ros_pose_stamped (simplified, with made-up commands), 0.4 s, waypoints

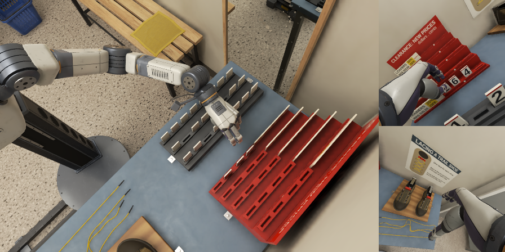R 497 6 506, 0 0 -100, 100 0 0, 96, tips 15 -12 123, 21 106 124, 4 106 125, -13 107 122, -28 104 102. L 472 623 108, 45 3 -89, -89 -4 -45, 17, tips 16 -43 122, 21 -75 125, 4 -75 126, -9 -33 67, -20 -33 62. Base. Camera 713 439 990, -37 10 -92, 55 82 -13
right_pose: {position: {x: 0.4974, y: 0.0063, z: 0.5064}, orientation: {x: -0.707, y: -0.707, z: 0.000, w: 0.001}}
right_gripper: {position: 0.0960}
right_thumb: {thumb_x: 0.0149, thumb_y: -0.0120, thumb_z: 0.1231}
right_index: {index_x: 0.0211, index_y: 0.1056, index_z: 0.1242}
right_middle: {middle_x: 0.0039, middle_y: 0.1063, middle_z: 0.1253}
right_ring: {ring_x: -0.0126, ring_y: 0.1067, ring_z: 0.1216}
right_little: {little_x: -0.0281, little_y: 0.1044, little_z: 0.1022}
left_pose: {position: {x: 0.4722, y: 0.6228, z: 0.1083}, orientation: {x: -0.703, y: 0.673, z: -0.154, w: 0.170}}
left_gripper: {position: 0.0168}
left_thumb: {thumb_x: 0.0159, thumb_y: -0.0435, thumb_z: 0.1224}
left_index: {index_x: 0.0210, index_y: -0.0750, index_z: 0.1251}
left_middle: {middle_x: 0.0036, middle_y: -0.0754, middle_z: 0.1256}
left_ring: {ring_x: -0.0093, ring_y: -0.0326, ring_z: 0.0669}
left_little: {little_x: -0.0198, little_y: -0.0335, little_z: 0.0625}
base: {forward: 0.0000, left: 0.0000, turn_left: 0.000}

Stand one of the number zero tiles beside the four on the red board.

right_pose: {position: {x: 0.4976, y: 0.0063, z: 0.5063}, orientation: {x: -0.707, y: -0.707, z: 0.000, w: 0.001}}
left_pose: {position: {x: 0.3679, y: 0.7519, z: 0.1088}, orientation: {x: -0.705, y: 0.675, z: -0.149, w: 0.158}}
left_gripper: {position: 0.0175}
left_thumb: {thumb_x: 0.0161, thumb_y: -0.0430, thumb_z: 0.1226}
left_middle: {middle_x: 0.0036, middle_y: -0.0752, middle_z: 0.1264}
left_ring: {ring_x: -0.0096, ring_y: -0.0326, ring_z: 0.0671}
left_little: {little_x: -0.0185, little_y: -0.0341, little_z: 0.0627}
base: {forward: 0.0000, left: -0.0002, turn_left: 0.000}
